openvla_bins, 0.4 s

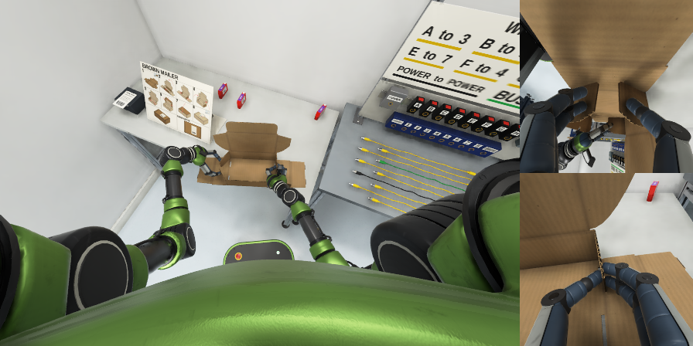R 87 -26 960, 11 -55 83, 99 10 -6, 0, tips 0 -12 143, 12 2 144, -12 2 147. L -203 -32 951, 61 40 68, 12 -90 42, 55, tips 0 37 145, 12 -35 147, -12 -35 147. Base. Camera 1678, 0 -42 -91

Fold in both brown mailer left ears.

128 128 128 128 128 128 0 128 128 128 128 128 128 128 128 128 131 128 128 128 128 128 113 128 138 128 128 110 127 128 108 129 128 128 128
